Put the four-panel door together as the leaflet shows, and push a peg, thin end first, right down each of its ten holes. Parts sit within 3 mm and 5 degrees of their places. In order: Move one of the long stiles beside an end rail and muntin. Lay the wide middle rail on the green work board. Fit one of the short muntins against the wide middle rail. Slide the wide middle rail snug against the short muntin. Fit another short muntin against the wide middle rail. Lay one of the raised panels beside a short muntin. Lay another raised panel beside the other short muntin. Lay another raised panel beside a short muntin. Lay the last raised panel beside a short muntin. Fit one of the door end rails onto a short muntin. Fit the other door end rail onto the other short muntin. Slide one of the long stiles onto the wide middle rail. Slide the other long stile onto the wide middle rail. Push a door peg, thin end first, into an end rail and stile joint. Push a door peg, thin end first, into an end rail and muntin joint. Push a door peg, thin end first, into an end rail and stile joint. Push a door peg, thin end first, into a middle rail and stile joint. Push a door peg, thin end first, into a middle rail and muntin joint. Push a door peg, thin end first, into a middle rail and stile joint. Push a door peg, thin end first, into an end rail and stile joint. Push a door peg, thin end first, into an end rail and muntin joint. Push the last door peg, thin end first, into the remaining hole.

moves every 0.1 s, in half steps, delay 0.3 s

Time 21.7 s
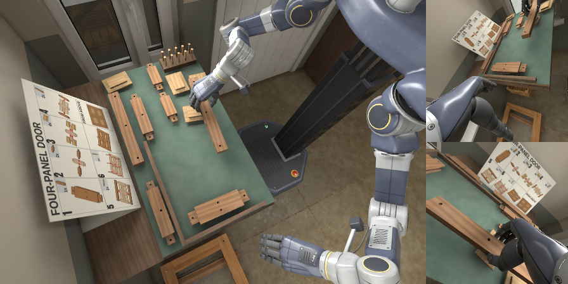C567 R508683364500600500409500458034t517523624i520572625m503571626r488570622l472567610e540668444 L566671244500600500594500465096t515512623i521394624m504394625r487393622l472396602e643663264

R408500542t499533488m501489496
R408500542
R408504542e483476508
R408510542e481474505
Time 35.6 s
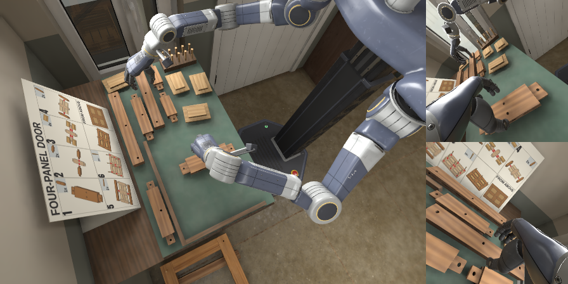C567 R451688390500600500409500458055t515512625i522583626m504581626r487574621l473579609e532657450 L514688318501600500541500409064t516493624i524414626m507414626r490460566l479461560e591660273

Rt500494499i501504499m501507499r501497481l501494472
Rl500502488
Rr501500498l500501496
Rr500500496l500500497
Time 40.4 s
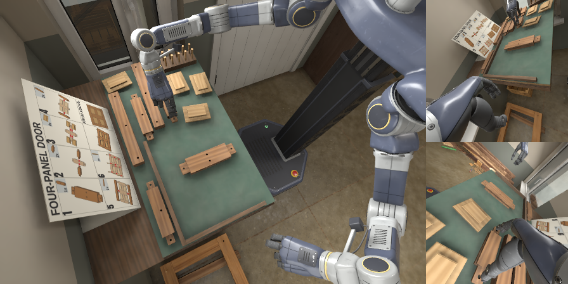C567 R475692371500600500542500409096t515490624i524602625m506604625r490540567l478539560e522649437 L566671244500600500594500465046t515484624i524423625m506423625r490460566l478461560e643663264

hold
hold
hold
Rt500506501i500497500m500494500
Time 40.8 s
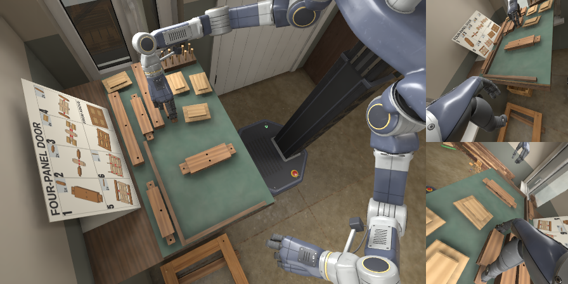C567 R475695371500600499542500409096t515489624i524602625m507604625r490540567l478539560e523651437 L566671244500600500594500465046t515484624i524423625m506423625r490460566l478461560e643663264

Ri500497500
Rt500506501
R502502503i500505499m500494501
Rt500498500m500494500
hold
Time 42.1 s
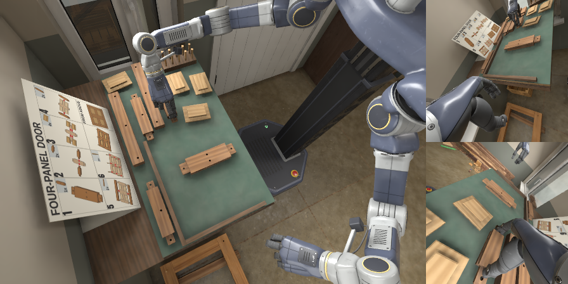C567 R475695370500600499542499409088t515495625i523598627m507597625r490540565l479539559e523651437 L566671244500600500594500465046t515484624i524423625m506423625r490460566l478461560e643663264

R551466429t500507501i500500499m500494500r500500497l500500498
R558478415r500500497l500500498 L503500500
R560486411e491500463
R561490410r500501498l500501498e492498461
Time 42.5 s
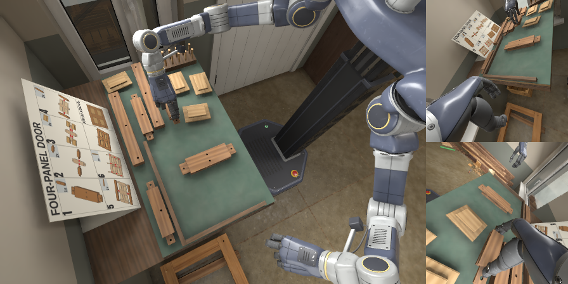C567 R480686363499600500541500409087t515496625i523599626m507597626r490540561l479539555e521649437 L566671244500600500594500465046t515484624i524423625m506423625r490460566l478461560e643663264

R561492410e492502455
R563496412e493502449
R561498410i500503499r499501499l500501499e495500445
R561498410e497496438
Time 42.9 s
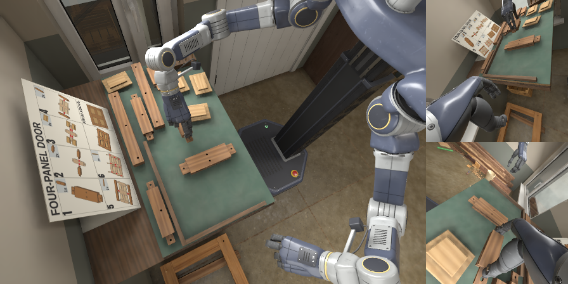C567 R491684346500600500542500409086t515495625i523596627m507596626r490540558l479540553e520650429 L566671244500600500594500465046t515484624i524423625m506423625r490460566l478461560e643663264

R561502413e500498436
R561506413r500501499l500501499e502496435
R560510411e505494429
R558512413e511494427
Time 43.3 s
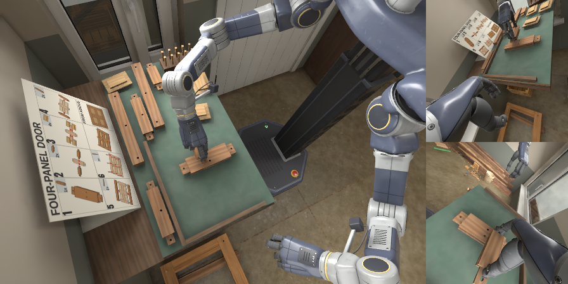C567 R505683325500600500542500409086t515495625i523597627m507596626r490541557l478541552e519649417 L566671243500600500594500465046t515484624i524423625m506423625r490460566l478461560e643663264

R556518420r500502499e515496432
R549526430
R534534453
R516536482
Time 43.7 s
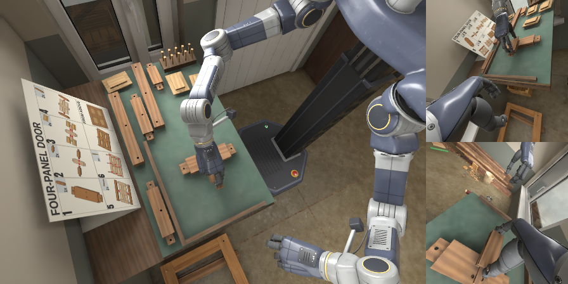C567 R519686302500600500542501409086t515495625i523597627m507596626r490542556l478542551e520648401 L566671243500600500594500465046t515484624i524423625m506423625r490460566l478461560e643663264

R503528500
R499516506i500502499
Rt500504500r500500501
Rt500503500r500499501l501499501
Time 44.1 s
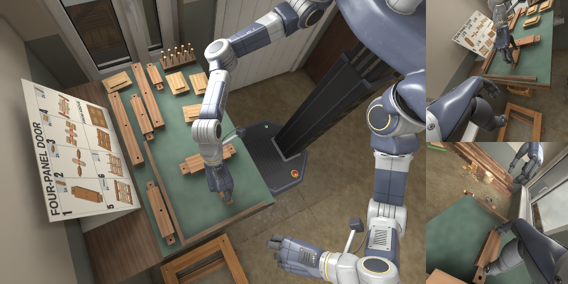C567 R525693293500600500542500409079t515499626i523596627m507592625r490543556l478542551e523649392 L566671243500600500594500465046t515484624i524423625m506423625r490460566l478461560e643663264

Rr500499502
Rt500505501i501502499m499498501l501499502
hold
hold
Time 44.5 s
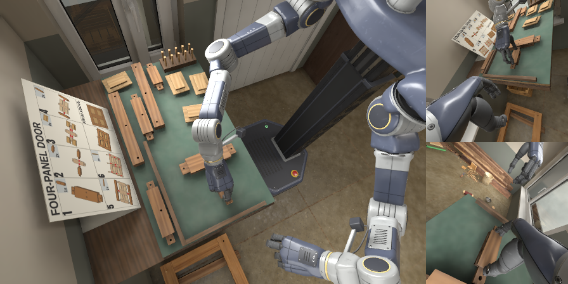C567 R526693293500600499541499409080t515498625i523595627m507591625r490543556l478542551e524650392 L566671244500600500594500465046t515484624i524423625m506423625r490460566l478461560e643663264

R498510507t500504501i500503499m500500501r500500501
R498504507t500499500i500505499m500505501r500498503l500500502
R498500507t500494499i500508498m500511501r500500504l500499503
R499498506503500500500t500492498i501508498m500512500r500499506
R502498503508500504500t500493498m499512499r500499505l501498503
R504496499515500506500m500504499l501499503
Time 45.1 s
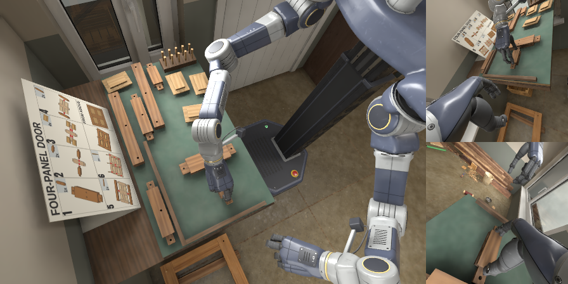C567 R525693293500600499542499409081t515498625i523597627m507592625r490541560l479541554e524650392 L566671243500600500594500465046t515484624i524423625m506423625r490460566l478461560e642663264

R504492499516500508500m500501500
R504490499513500507500r500500501
R503496500508500504500l500500501
R501504504504500502500l500500501
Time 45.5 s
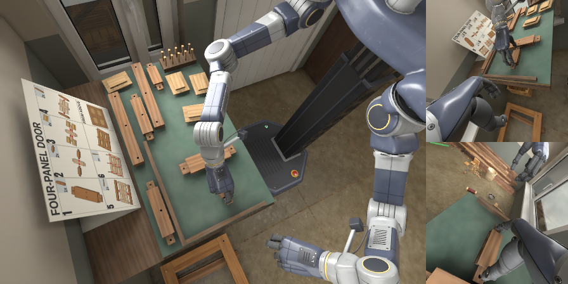C567 R526693293497600507541508409096t515490623i524603625m506605625r490540565l479539558e523647389 L566671243500600500594500465046t515484624i524423625m506423625r490460566l478461560e643663264

R497504512
R493500521
R490500523e491498520
R490500523
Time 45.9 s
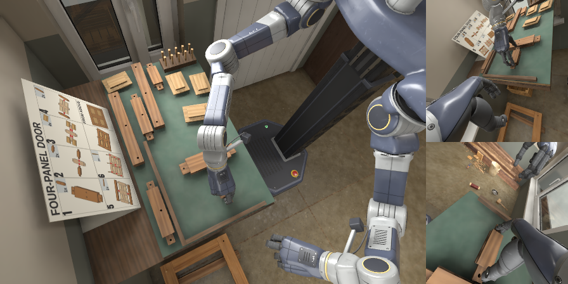C567 R526692293494599513541514410096t515490623i524603625m506604625r490540566l479539559e524644385 L566671243500600500594500465046t515484624i524423625m506423625r490460566l478461560e643663264

R490498526
R492500525m500499500
R492500522m500498500
R494498518
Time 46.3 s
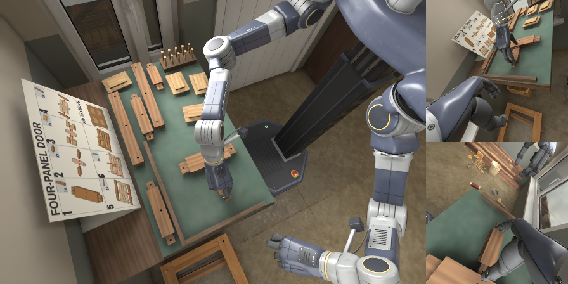C567 R524692297494599512541514410096t515490623i524604625m506605625r490540566l479539559e522644390 L566671244500600500594500465046t515484624i524423625m506423625r490460566l478461560e643663264

R497490510499500498500i499499500
R500482503496500498500
R501478502493500498500m500498501
R502478503492500496500
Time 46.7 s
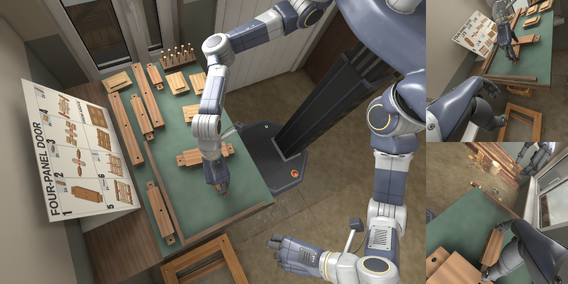C567 R522692301494599513541514410096t515490623i524604625m507605625r490540566l479539559e521646393 L566671243500600500594500465046t515484624i524423625m506423625r490460566l478461560e643663264

R502486503m500501500
R501496502i501505499
hold
hold
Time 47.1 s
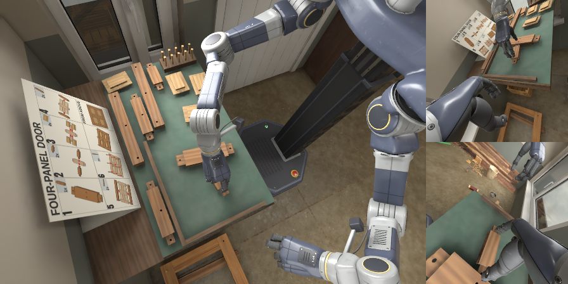C567 R522688301496600508541509409096t515490623i523599626m506603626r490540566l479539559e520646395 L566671243500600500594500465046t515484624i524423625m506423625r490460566l478461560e643663264

R501498502499512498500t500508501i500497500m500496500
R501498502497526500500t500516501i500488500m500488500
R500500503497538500500t500515501i500488500m500488500
R500500503497548500500t500512500i500489500m500488500
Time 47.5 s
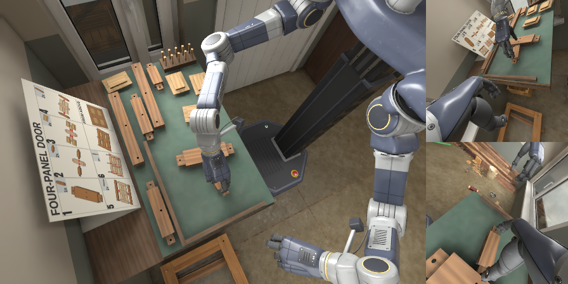C567 R522688301496600508541509409096t515490623i524603625m506604625r490540566l479539559e520646395 L566671243500600500594500465046t515484624i524423625m506423625r490460566l478461560e643663264

R500498500497554500500t500506500i500488500m500488500e497504518
R500498500497556500500t500507500i500495500m500489500
R501498502496552501500i500496500m500495500
R501500502496548501500t500502500m500500499
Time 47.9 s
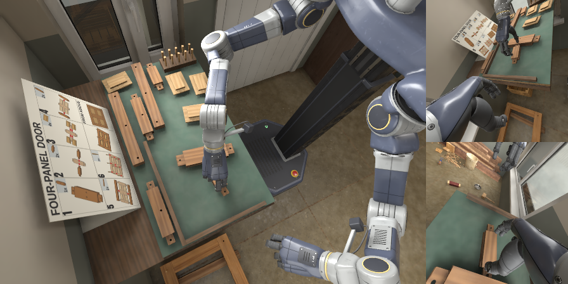C567 R522688301499600506509507401066t515507624i524588626m506589625r490540566l479539559e520648399 L566671244500600500594500465046t515484624i524423625m506423625r490460566l478461560e643663264

R500498500497544500500t500505500i500496500m500498500r500500498l500501499
R501500502498542501500t500501500i500499500m500499500r499500500l500500501
R501500502498546501500t500505500i500498500m500496500r500500499l500500499e505500483
R501500502498552501500t500499500m500499500r500500501l500500501
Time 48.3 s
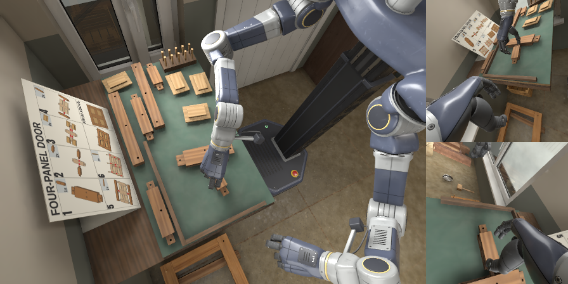C567 R522688301501600504471504404055t515512624i524582626m506582625r490540566l479539559e520650401 L566671243500600500594500465046t515484624i524423625m506423625r490460566l478461560e643663264

R501498502497550502500
R501498502497544502500m500501500
R500500500498540501500
R500502500498536501500
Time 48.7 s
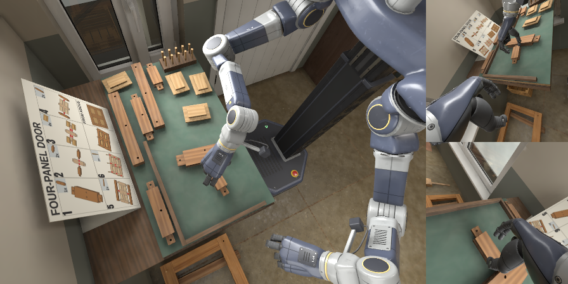C567 R522688300501600502438502421049t515515625i524580626m506579625r490540566l478539559e522651398 L566671243500600500594500465046t515484624i524423625m506423625r490460566l478461560e643663264

R501506502500530503500
R502510503501522502500e506498482
R500508503500510500500
R501502502500502500500
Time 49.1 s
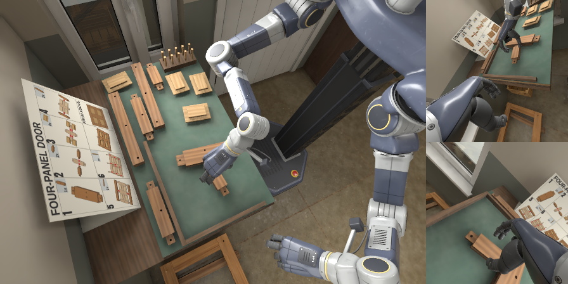C567 R521688300500600500418500443051t515514625i524580626m506580625r490540566l478539560e525652392 L566671243500600500594500465046t515484624i524423625m506423625r490460566l478461560e643663264

hold
hold
hold
hold
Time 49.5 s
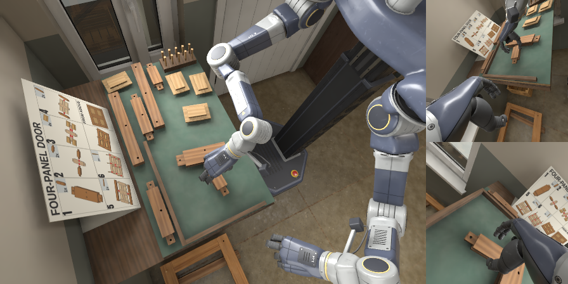C567 R521690300500600500414500449051t515514625i524580626m506580625r490540566l478539560e526652390 L566671243500600500594500465046t515484624i524423625m506423625r490460566l478461560e643663264

hold
R499500506
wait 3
R502514503
R501528504
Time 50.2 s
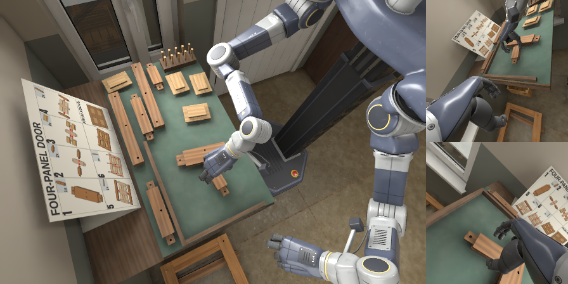C567 R521690300500600500414500449051t515514625i524580626m506580625r490540566l478539560e525652390 L566671243500600500594500465046t515484624i524423625m506423625r490460566l478461560e643663264

R499530506
R500526503
R501516502
R501504502
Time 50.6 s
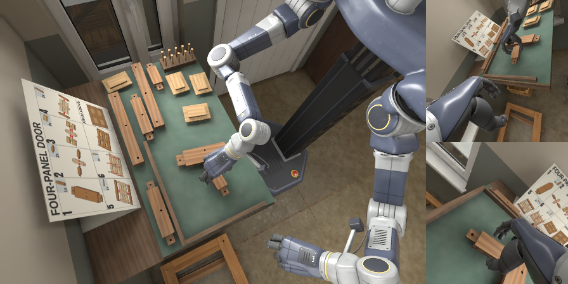C567 R521694300500600500414500449051t515514625i524580626m506580625r490540566l478539560e526654391 L566671243500600500594500465046t515484624i524423625m506423625r490460566l478461560e643663264

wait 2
Rt500505500i500495500m500495500
hold
Rt500505500i500495500m500495500
Rt500504500i500494500m500495500
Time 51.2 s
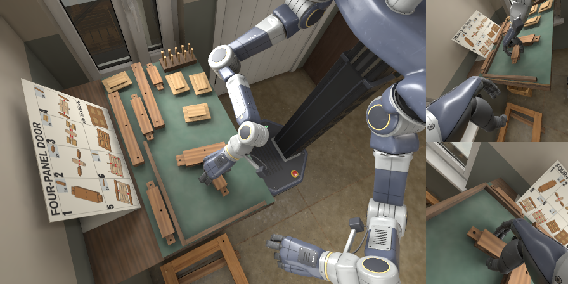C567 R521697300500600500414500449051t515514625i524580626m506580625r490540566l478539560e527655391 L566671243500600500594500465046t515484624i524423625m506423625r490460566l478461560e643663264

Rt500504500i500494500m500496500
Rt500504500i500494500m500495500
Rt500501500i500499500m500496501
Ri500498499m500501500
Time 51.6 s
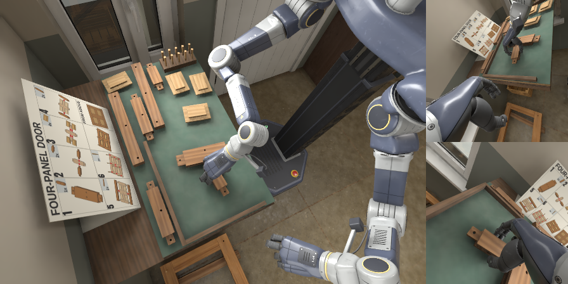C567 R521697300500600500414500449040t515519625i524574626m506574625r490540566l478539560e527655391 L566671243500600500594500465046t515484624i524423625m506423625r490460566l478461560e643663264

Rt501509498i499495499m500498499r500500499l501500499
Rt501517496i499491498m500494497r500500497l501500497
Rt502521495i499489498m499491497
Rr500500497l501500497
R502498499500504500500i499488497m500491497r500500497l501500498
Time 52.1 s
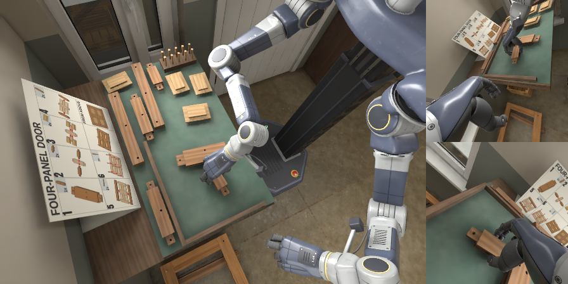C567 R521697300500600500414500449035t515521625i524571625m506571625r490540566l479539560e527655391 L566671243500600500594500465046t515484624i524423625m506423625r490460566l478461560e643663264

R503498490500510500500m500491497r500500497l500500498
R500498484500516500500t502520495r500500497l500500498
R494498487500524500500
R491498489498526501500r500501497l500501498
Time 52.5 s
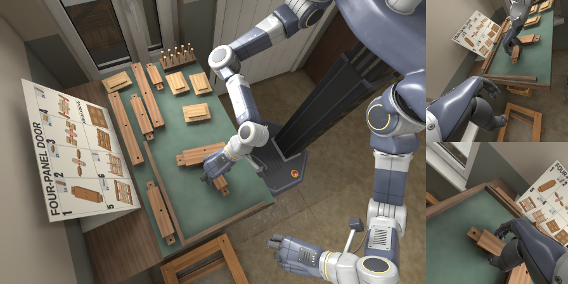C567 R521697300500600500414500449032t515522624i524570626m506570625r490540563l479539556e527655391 L566671243500600500594500465046t515484624i524423625m506423625r490460566l478461560e643663264

R489498493498524501500e509486473
R492498496500518500500
R496498498500510500500r499501498l500501498
R498498501500504500500
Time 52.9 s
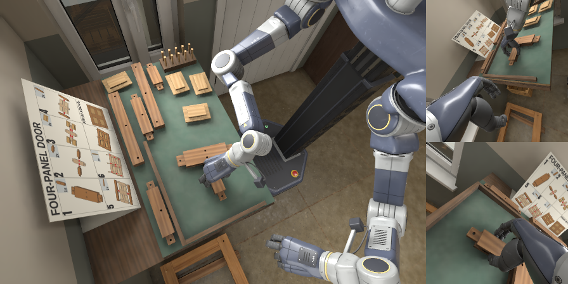C567 R520697297500600500406500465032t515522624i524569625m506570625r490540559l479540554e530654384 L566671243500600500594500465046t515484624i524423625m506423625r490460566l478461560e643663264

R500498503500502500500
Rr500502499l500501500
hold
hold
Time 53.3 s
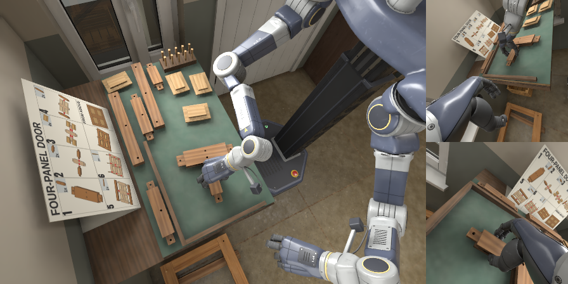C567 R519697296500600500404500473032t515522624i524569625m506570625r490541557l478541551e531652381 L566671243500600500594500465046t515484624i524423625m506423625r490460566l478461560e643663264

hold
R501498502500502500500
R503498500500504500500
R502496499500504500500
R500496500500504500500
hold
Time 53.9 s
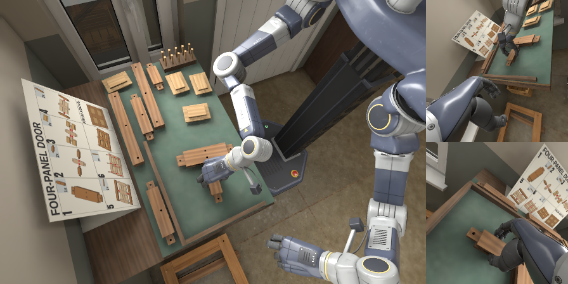C567 R519697296500600500403500475032t515522624i524569625m506570625r490543556l478542551e531652381 L566671243500600500594500465046t515484624i524423625m506423625r490460566l478461560e643663264

hold
hold
hold
hold
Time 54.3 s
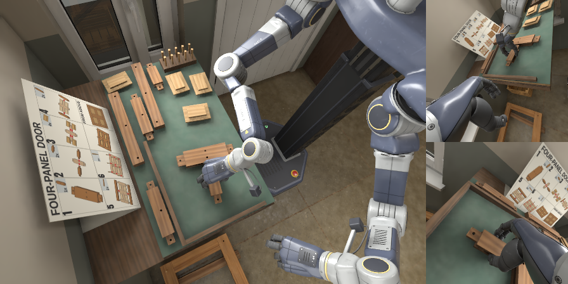C567 R519697295500600500403500477032t515522624i524569625m506570625r490543556l478542551e532652379 L566671243500600500594500465046t515484624i524423625m506423625r490460566l478461560e643663264

R504498502
R505498503
hold
hold
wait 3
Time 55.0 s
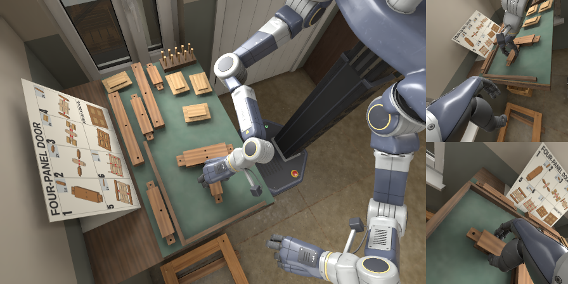C567 R520697295500600500403500477032t515522624i524569625m506570625r490543556l478542551e532652379 L566671243500600500594500465046t515484624i524423625m506423625r490460566l478461560e643663264

Rt502510498i499494499m500496499
Rt499500500i500499500m500499500
Rt500499500i500501500m500502500
Rt500498500i500503500m500503500
Rt500497500i500504500m500504500
Rt500493500i500509500m500507500r500499502l500499501
Rt500495500i500507500r500496503l501498505
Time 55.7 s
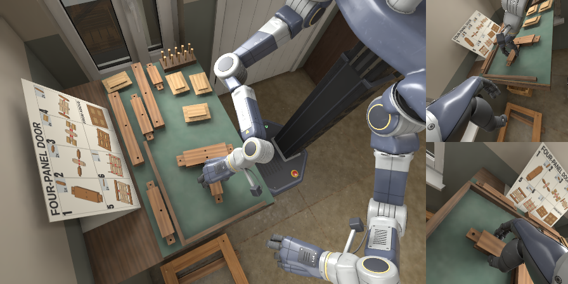C567 R520697295500600500403500477036t514520624i524571626m506572625r490543556l478542551e532652380 L566671243500600500594500465046t515484624i524423625m506423625r490460566l478461560e643663264

Rr500499505l500499503
Rr500499503l501499505
Rr500500502l501499504
R505496496498502504500r500501504
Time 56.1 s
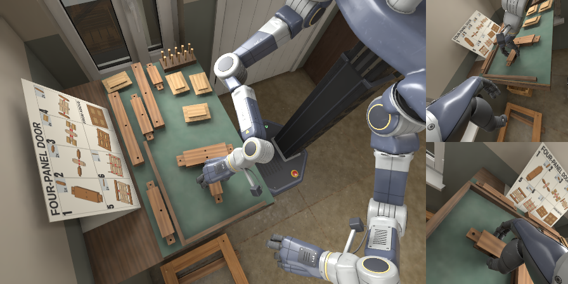C567 R520697295500600500403500477049t514514624i524579626m507578625r490541558l478540554e532652380 L566671243500600500594500465046t515484624i524423625m506423625r490460566l478461560e643663264

R509492485498502507500r500501504l500500502
R513488472497500512500l500500501
R515484458495500519500r500500502l500500501
R516480449495500519500r500499501
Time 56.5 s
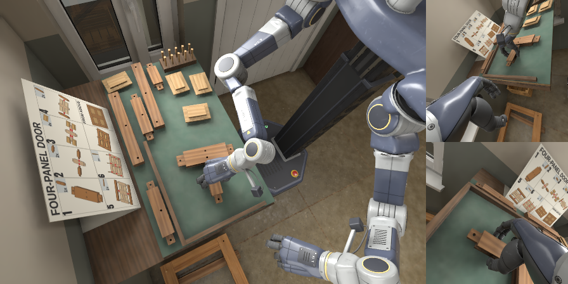C567 R520696294498600499402498478050t514514624i524579626m507579625r490541563l479539558e532652379 L566671244500600500594500465046t515484624i524423625m506423625r490460566l478461560e643663264

R513480449497500515500
R499486460497500510500r500499501
R477494475
R465500492
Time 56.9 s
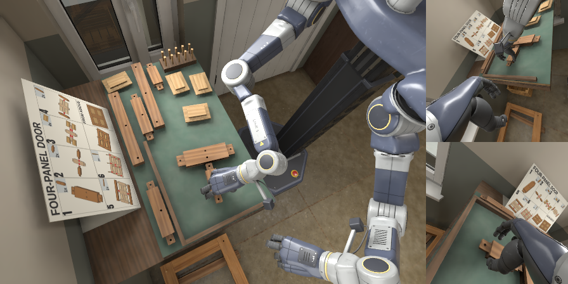C567 R523693284486599497404486478050t514514624i524580626m507579625r490541566l478539560e537649370 L566671243500600500594500465046t515484624i524423625m506423625r490460566l478461560e643663264

R469502506
R478502515e484498512
R489502519
R495498522
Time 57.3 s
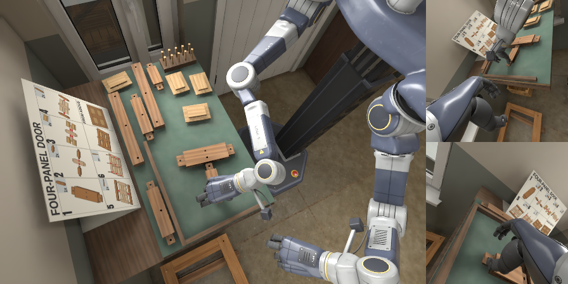C567 R517692279483598497404483478050t514514624i524580626m507579625r490540566l479539560e540646365 L566671243500600500594500465046t515484624i524423625m506423625r490460566l478461560e643663264

R497498525
R494498525
R494500525
R494500525
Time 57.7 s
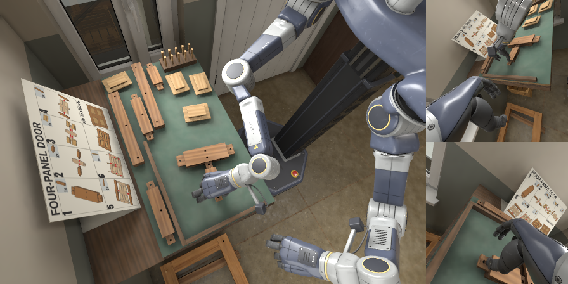C567 R515693282483598496404483478050t515514624i524580626m507579625r490540566l479539560e537646369 L566671243500600500594500465046t515484624i524423625m506423625r490460566l478461560e643663264

R496500521
R497494512
R498484504502500496500
R502476499501500492500
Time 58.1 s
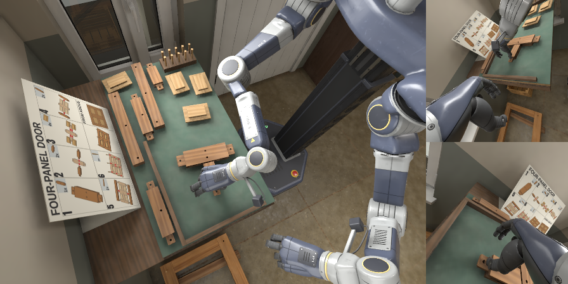C567 R514693287483598496404483478050t515514624i524580626m507579625r490540566l479539560e534648373 L566671243500600500594500465046t515484624i524423625m506423625r490460566l478461560e643663264

R502476499503500490500
R500482500501500492500
R498490501
R500496503
